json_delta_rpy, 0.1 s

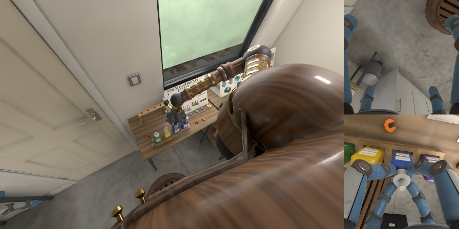R 445 -323 956, 0 -1 -100, -66 -75 0, 37, tips 0 -28 179, 28 -1 178, 1 28 179, -28 -1 178. L 366 515 1194, 0 0 -100, 0 -100 0, 195, tips 0 110 179, 110 0 179, 0 -110 179, -110 0 179. Base. Head -35 55. Camera 94 -40 1739, 47 -33 -82, -57 -82 0

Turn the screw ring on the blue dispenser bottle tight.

{"right": {"grip": 0.14, "thumb": {"thumb_x": 0.0, "thumb_y": 2.8, "thumb_z": 0.0}, "index": {"index_x": -2.5, "index_y": 0.5, "index_z": 0.0}, "middle": {"middle_x": -0.5, "middle_y": -2.9, "middle_z": 0.0}, "ring": {"ring_x": 2.5, "ring_y": 0.5, "ring_z": 0.0}}}
